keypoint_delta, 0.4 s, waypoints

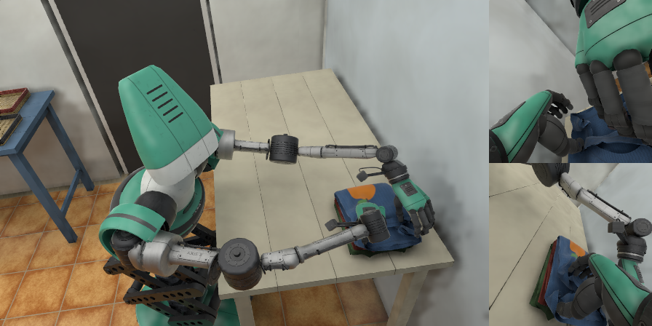R 263 864 671, 13 98 14, 15 -16 98, 63, tips 15 8 125, 21 86 126, 4 86 125, -13 87 122, -28 88 109. L 399 867 675, 15 97 -19, -32 23 92, 60, tips 15 -10 124, 21 -85 126, 4 -85 126, -12 -80 122, -28 -85 110. Base. Camera 1751, -7 65 76, 99 11 0

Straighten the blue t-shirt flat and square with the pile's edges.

R495478511500499491507500499t500500500i500500500m500500500r500500500l500500500 L497477502499502501505497494t500502500i500499500m500498500r500493499l500497499 B500500500
